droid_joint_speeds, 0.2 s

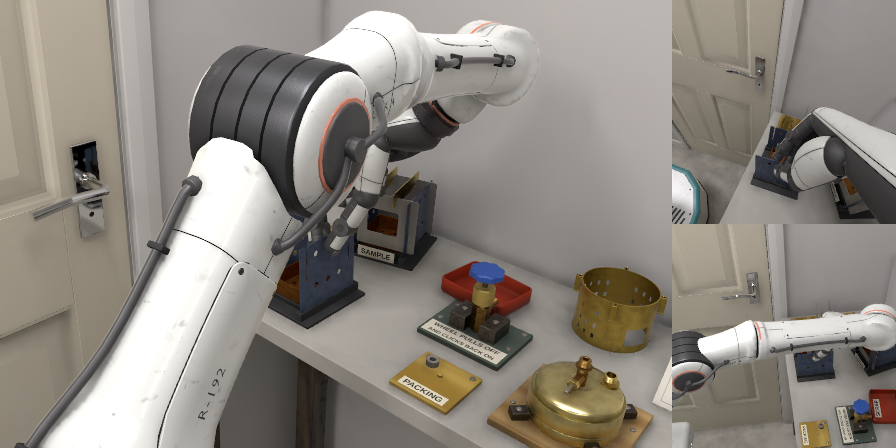R joints -12 35 65 3 112 -108, 579 262 96, -39 -2 -92, 3 100 -3, 0, tips 21 58 176, 34 74 178, 9 76 177, -14 61 80, -31 59 72. Torso joints 270. Base. Camera -27 -287 523, 67 59 -45, 68 -73 5

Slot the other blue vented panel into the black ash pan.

[-0.01, 0.06, -0.05, -0.02, 0.04, 0.01, 1.00, 0.000, 0.000, 0.000, 0.000, 0.000, 0.000, 0.000, 0.000, 0.000, 0.000, 0.000, 0.000, 0.000, 0.000, 0.000, 0.000, 0.000, 0.000, 0.00]
